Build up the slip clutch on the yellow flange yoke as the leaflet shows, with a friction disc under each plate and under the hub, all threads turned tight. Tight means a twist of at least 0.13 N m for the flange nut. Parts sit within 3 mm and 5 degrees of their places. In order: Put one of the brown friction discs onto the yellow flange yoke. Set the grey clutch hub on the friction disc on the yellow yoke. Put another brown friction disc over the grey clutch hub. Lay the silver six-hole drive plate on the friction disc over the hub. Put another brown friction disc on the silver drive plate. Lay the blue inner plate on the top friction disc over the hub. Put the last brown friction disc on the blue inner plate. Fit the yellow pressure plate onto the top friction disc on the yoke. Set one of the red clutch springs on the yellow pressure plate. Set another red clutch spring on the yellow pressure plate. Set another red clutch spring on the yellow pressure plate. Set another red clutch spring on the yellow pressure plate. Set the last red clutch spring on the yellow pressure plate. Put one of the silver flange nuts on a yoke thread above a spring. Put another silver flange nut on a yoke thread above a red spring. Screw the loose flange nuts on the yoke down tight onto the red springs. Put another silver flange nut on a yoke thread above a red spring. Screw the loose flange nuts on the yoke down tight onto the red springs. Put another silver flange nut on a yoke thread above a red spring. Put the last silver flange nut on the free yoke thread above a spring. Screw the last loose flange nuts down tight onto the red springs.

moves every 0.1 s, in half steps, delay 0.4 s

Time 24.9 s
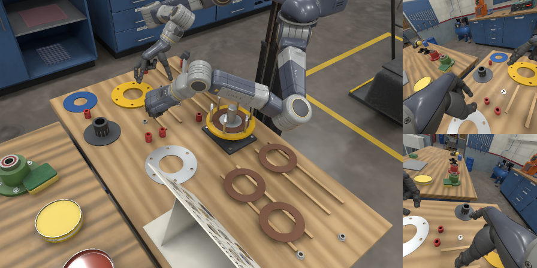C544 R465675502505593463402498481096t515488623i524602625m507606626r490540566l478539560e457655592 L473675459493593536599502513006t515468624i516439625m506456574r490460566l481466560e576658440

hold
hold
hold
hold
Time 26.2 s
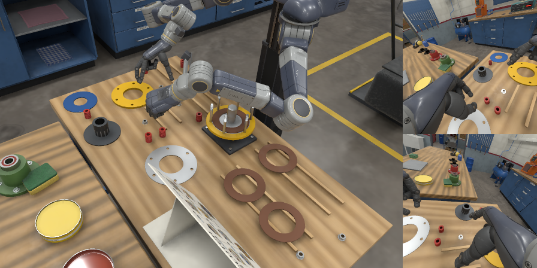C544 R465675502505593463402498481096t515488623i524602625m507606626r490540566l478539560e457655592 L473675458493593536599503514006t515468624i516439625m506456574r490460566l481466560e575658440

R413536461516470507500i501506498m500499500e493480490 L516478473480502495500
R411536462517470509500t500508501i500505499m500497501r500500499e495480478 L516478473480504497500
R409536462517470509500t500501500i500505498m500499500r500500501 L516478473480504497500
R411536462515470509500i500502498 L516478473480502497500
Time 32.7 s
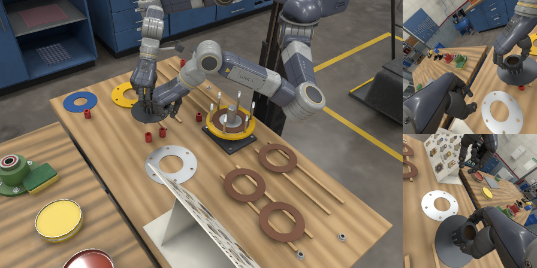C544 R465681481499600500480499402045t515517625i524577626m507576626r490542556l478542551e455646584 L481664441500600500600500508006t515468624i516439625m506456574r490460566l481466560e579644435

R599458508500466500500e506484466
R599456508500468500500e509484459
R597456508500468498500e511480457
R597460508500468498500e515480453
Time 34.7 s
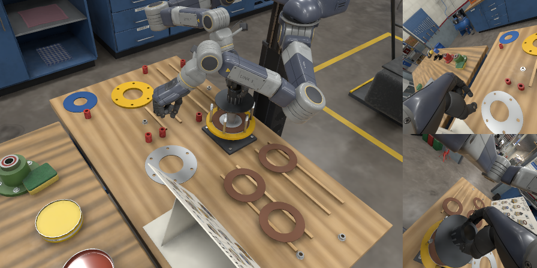C544 R536669482500600500559500419045t516517625i524577626m507576626r490543556l478542551e466639554 L482664441500600500600500508006t515468624i516439625m506456574r490460566l481466560e579644435

R498508504
R500510504
R500512504
R500514504
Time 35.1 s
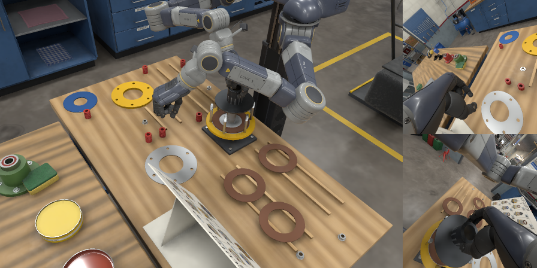C544 R536669482500600500559500419045t516517625i524577626m507576626r490543556l478542551e466639554 L482664441500600500600500508006t515468624i516439625m506456574r490460566l481466560e579644435

R502520504t502541485m499478492
R502528504
R500534504e501518508
R500536504e501518508
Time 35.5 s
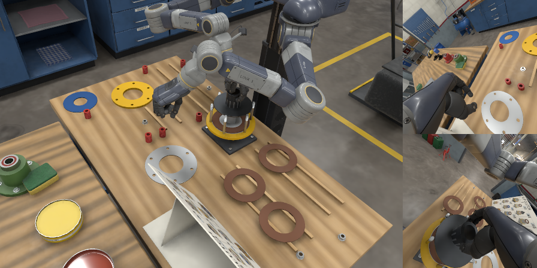C544 R536673482499600499559500419045t516517625i524577626m507576626r490543556l478542551e466641555 L482664441500600500600500508006t515468624i516439625m506456574r490460566l481466560e579644435

R502534504e501520508
R502534504e502520506
R502526504e502518506
R500516504e502512504
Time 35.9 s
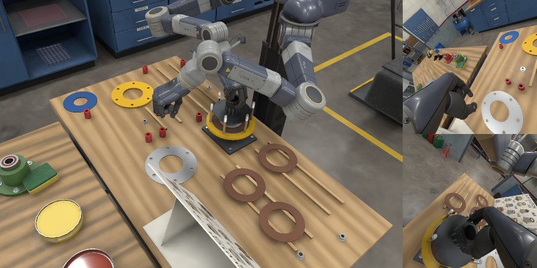C544 R536682482499600500559500419044t515517625i524577625m506576626r490543556l478542551e466646556 L482664441500600500600500508006t515468624i516439625m506456574r490460566l481466560e579644435

R500504504e500504502
Re500500500
hold
hold
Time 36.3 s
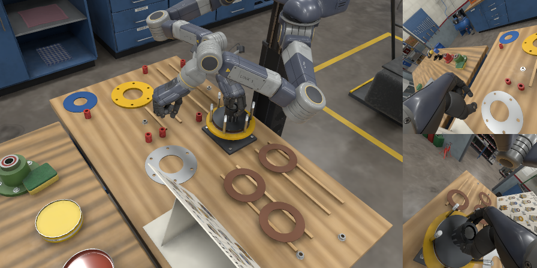C544 R536690482499600499559500420044t515517624i524577625m506576626r490543556l478542551e467651558 L482664441500600500600500508006t515468624i516439625m506456574r490460566l481466560e579644435

R502498502t502532492i498484497m500483495
Rt501511498i499494499m500494498
Rt500499500i500501500m500501500
Rt500498500i500502500m500502500
Rt500498500i500503500m500503500
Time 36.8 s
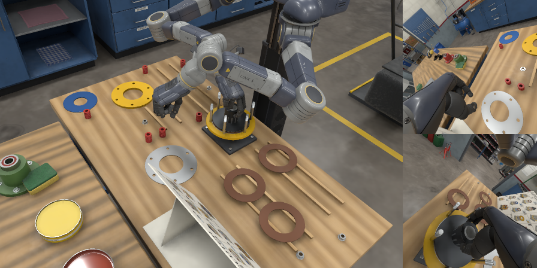C544 R536691482499600499559500419044t515517624i524577626m506576626r490543556l478542551e467652558 L482664441500600500600500508006t515468624i516439625m506456574r490460566l481466560e579644435

Rt500497500i500504500m500504500
R500500504t500489499i500511500m500511500r500498503l500499504
Rt500492500i500508500m500508500r500499503l500499503
Rt500496500i500504500r500498506l501498505
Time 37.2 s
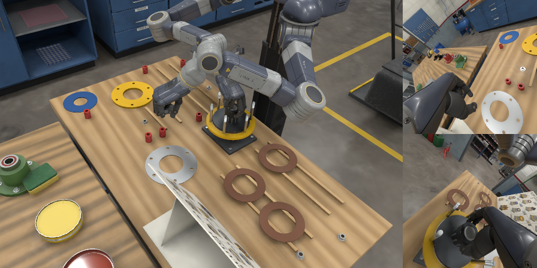C544 R536691482499600499559500419049t515514625i524578626m506578626r490543556l478542551e467652558 L482664441500600500600500508006t515468624i516439625m506456574r490460566l481466560e579644435

Rm500500499r500500504l500500503
Rt500501500i500499500r500500504l500500503
Rt500501500r500500502
Rr500500502l501500502
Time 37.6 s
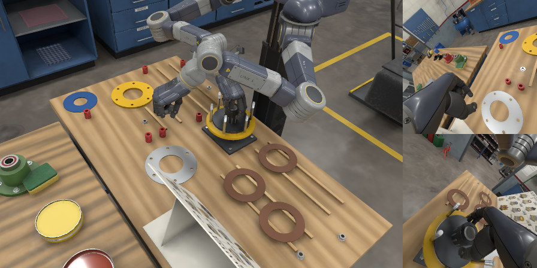C544 R536691482499600499559500419064t515507624i524586626m506586626r490542558l478541553e467652558 L482664441500600500600500508006t515468624i516439625m506456574r490460566l481466560e579644435

Rr500500502
hold
R500488504r500499501l500499501
R500474504
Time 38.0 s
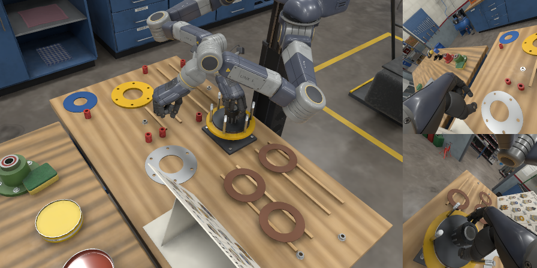C544 R536691482499600499559500419066t515506624i524587626m506587625r490541564l478540558e467652558 L482664441500600500600500508006t515468624i516439625m506456574r490460566l481466560e579644435

R500456502e495472492
R502442502e495462488
R502434504
R500434504
R500434504
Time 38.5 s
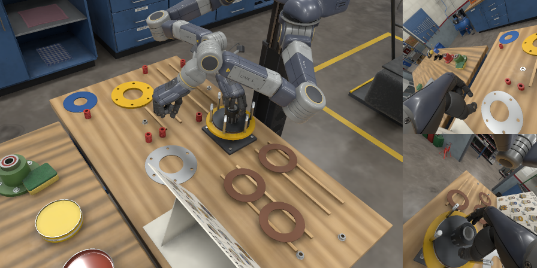C544 R536688482499600499559500419066t515506624i524587626m506587625r490540566l478539559e467650558 L482664441500600500600500508006t515468624i516439625m506456574r490460566l481466560e579644435

R500438504
R502452502
R502468502e502480494
R500484504e498486500
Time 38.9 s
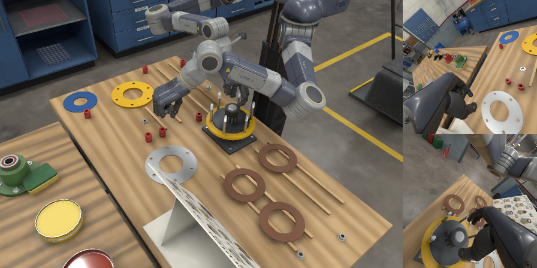C544 R536675482499600499559500419066t515506624i524587626m506587625r490540566l478539559e466643555 L482664441500600500600500508006t515468624i516439625m506456574r490460566l481466560e579644435

hold
hold
hold
hold
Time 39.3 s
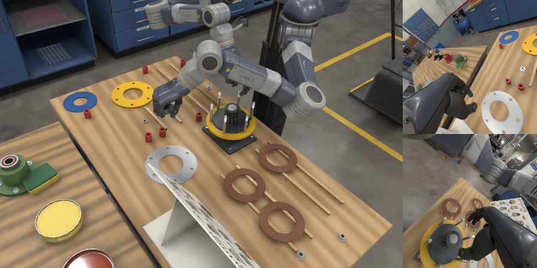C544 R536664482499600499559500419066t515506624i524587626m506587625r490540566l478539559e466637553 L482664441500600500600500508006t515468624i516439625m506456574r490460566l481466560e579644435

hold
Rt500499500i498503500m499495499
Rt500493500i496509500m499479491
Rt500487500i494514500m499461469
Rt500485498i493513498m500465461
Rt500489498i495508498m501482463
Rm501495480
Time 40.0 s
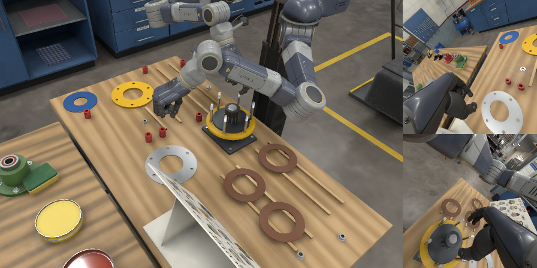C544 R536664482499600499559500419066t515506624i524587626m506587625r490540566l478539559e466636554 L482664441500600500600500508006t515468624i516439625m506456574r490460566l481466560e579644435

hold
Rm500500497
hold
Rm500500499
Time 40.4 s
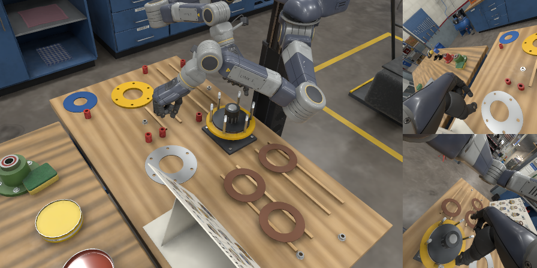C544 R536664482499600499559500419068t515490623i516602625m506544583r490540566l478539559e466636554 L482664441500600500600500508006t515468624i516439625m506456574r490460566l481466560e579644435

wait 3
B498502498
B494507491
B487515481
R506498502 B480523472
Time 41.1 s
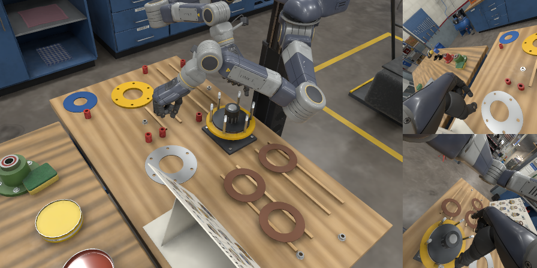C544 R536664482499600499559500419072t515487623i515604624m506544574r490540566l478539559e466636554 L482664441500600500600500508006t515468624i516439625m506456574r490460566l481466560e579644435

B474530464
B469536456
B465541449
B462546444
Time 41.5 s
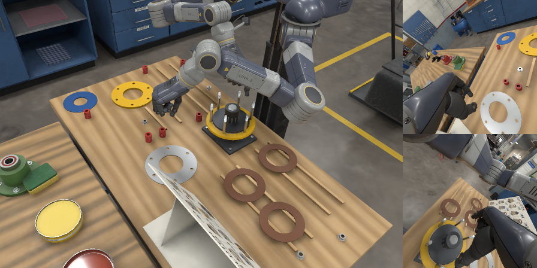C544 R537664482499600499556500417072t515487623i515604624m506544574r490540566l478539559e470636555 L481664443500600500600500503006t515468624i516439625m506456574r490460566l481466560e580644434

B460549441
B459550439
B458550439
B459550440
